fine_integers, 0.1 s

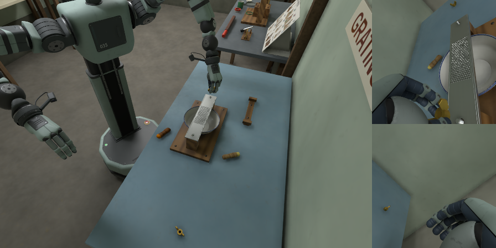R 560 -349 266, 39 11 -91, 88 23 41, 35, tips 12 15 104, 18 63 105, 3 63 105, -11 64 102. L 521 270 144, -1 -1 -100, -94 35 0, 9, tips 12 -28 104, 21 -49 106, 5 -50 105, -9 -36 47. Base. Camera 1022 -302 751, -51 43 -75, 63 77 1
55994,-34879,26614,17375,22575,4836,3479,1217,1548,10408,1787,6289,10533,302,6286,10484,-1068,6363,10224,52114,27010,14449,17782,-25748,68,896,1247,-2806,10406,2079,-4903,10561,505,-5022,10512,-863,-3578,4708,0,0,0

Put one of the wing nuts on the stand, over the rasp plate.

55993,-34862,26623,17384,22581,4847,3477,1229,1529,10409,1784,6294,10531,305,6291,10480,-1068,6345,10223,52092,27039,14127,17789,-25756,126,0,1321,-4407,9811,1849,-3968,10226,524,-4185,10184,-861,-3582,4700,1,2,0
